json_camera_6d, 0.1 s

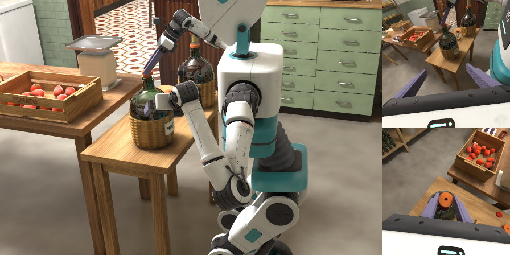R -184 -241 1934, -58 74 34, -5 -45 89, 45. L -79 -56 1540, -25 15 96, 96 -5 26, 128. Base. Camera 1693, -5 -89 -45
{"right": {"position": [-0.184, -0.241, 1.934], "rotation": [-0.813, -0.502, -0.293, -0.047, -0.446, 0.894], "gripper": 0.045}, "left": {"position": [-0.079, -0.056, 1.540], "rotation": [-0.090, -0.987, 0.133, 0.964, -0.053, 0.259], "gripper": 0.128}, "base": [0.000, 0.000, 0.000]}

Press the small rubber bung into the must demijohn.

{"right": {"position": [-0.184, -0.241, 1.934], "rotation": [-0.812, -0.504, -0.294, -0.046, -0.447, 0.894], "gripper": 0.036}, "left": {"position": [-0.079, -0.056, 1.540], "rotation": [-0.090, -0.987, 0.133, 0.964, -0.053, 0.259], "gripper": 0.128}, "base": [0.000, 0.000, 0.000]}
